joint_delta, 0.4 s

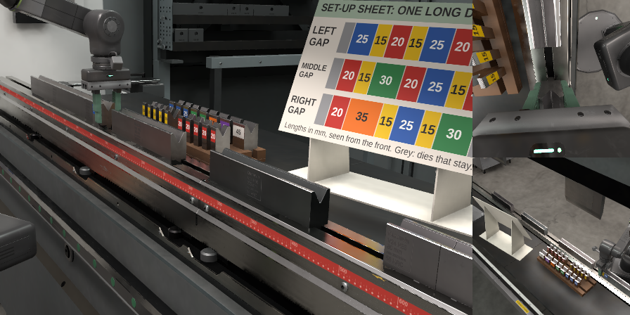R joints 18 10 100 0 70 98, 372 -168 46, 0 0 -100, -90 43 0, 36. Torso joints 349. Base. Camera -744 -1184 339, 84 48 -25, 50 -86 3

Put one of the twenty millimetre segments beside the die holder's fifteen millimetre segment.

R500504503500493500519
